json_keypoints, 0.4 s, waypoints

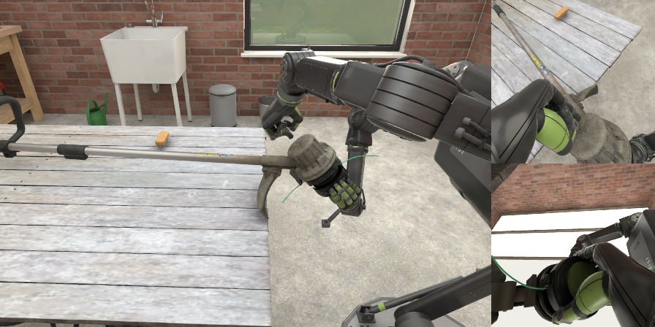R 343 -176 92, 66 -3 75, -20 96 21, 96, tips 15 -8 124, 21 103 125, 4 102 126, -12 100 122, -28 96 107. L 452 -193 228, -44 -17 -88, -84 43 33, 0, tips 21 -44 80, 17 -48 124, 6 -43 74, -10 -40 66, -22 -39 60. Camera 538 591 620, 3 -85 -52, -100 -4 0
{"right": {"points": [264.4, -173.1, 1.6, 354.9, -231.5, 80.0, 331.5, -120.8, 104.2], "thumb": [15.0, -7.8, 124.0], "index": [20.7, 103.4, 124.9], "middle": [3.9, 102.2, 125.6], "ring": [-12.2, 100.1, 121.9], "little": [-28.0, 95.9, 106.7]}, "left": {"points": [503.9, -172.9, 334.1, 443.2, -188.9, 231.3, 460.0, -197.5, 224.7], "thumb": [21.4, -44.4, 80.1], "index": [17.3, -47.6, 124.1], "middle": [5.9, -43.3, 74.2], "ring": [-10.2, -39.8, 66.3], "little": [-22.4, -39.0, 60.0]}}

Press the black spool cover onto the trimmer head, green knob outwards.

{"right": {"points": [264.4, -172.3, 1.3, 353.4, -223.5, 81.3, 333.0, -127.2, 102.2], "thumb": [15.5, 37.2, 125.0], "index": [18.6, 77.9, 129.0], "middle": [5.5, 82.4, 125.4], "ring": [-10.3, 91.3, 122.9], "little": [-28.1, 95.5, 106.4]}, "left": {"points": [501.2, -172.8, 330.4, 441.2, -188.9, 227.2, 458.0, -197.6, 220.7], "thumb": [21.5, -44.5, 80.1], "index": [17.0, -47.7, 124.2], "middle": [5.9, -43.2, 74.1], "ring": [-10.3, -39.8, 67.0], "little": [-22.4, -39.0, 59.9]}}
